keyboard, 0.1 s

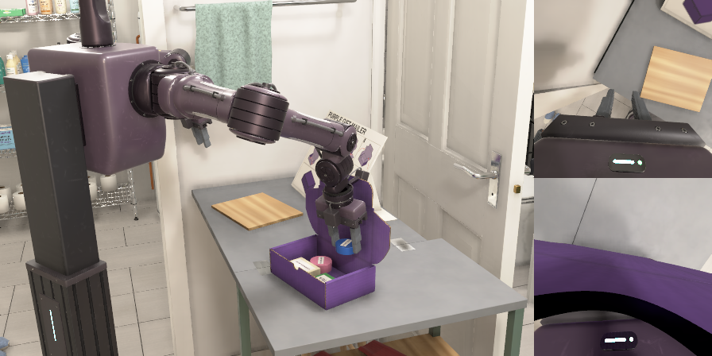R 164 609 1304, 15 97 17, 74 0 -67, 50. L -229 509 1915, 19 95 26, 66 7 -74, 32. Base. Camera 716, -1 32 95, 100 4 0

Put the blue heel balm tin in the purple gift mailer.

R> f6 x10
